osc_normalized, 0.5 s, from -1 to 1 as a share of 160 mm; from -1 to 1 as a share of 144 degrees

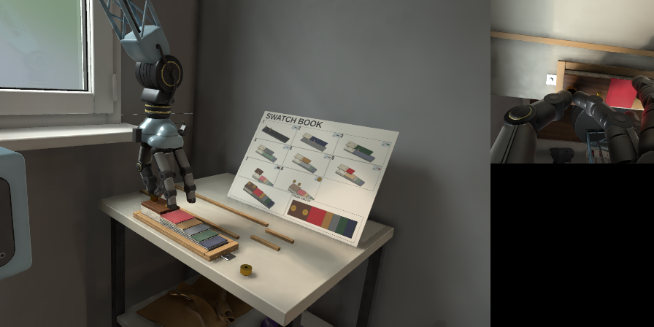R 647 260 879, 0 1 -100, -10 -100 0, 0, tips 0 -12 176, 30 94 176, 0 10 178, -30 95 176. Camera 70 -338 1158, 83 50 -24, 53 -84 9

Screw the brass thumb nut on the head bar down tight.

[-0.007, 0.006, -0.001, -0.002, 0.001, -0.342, 1.00, 0.000, 0.000, 0.000, 0.000, 0.000, 0.000, 0.000, 0.000, 0.000, 0.000, 0.000, 0.000]
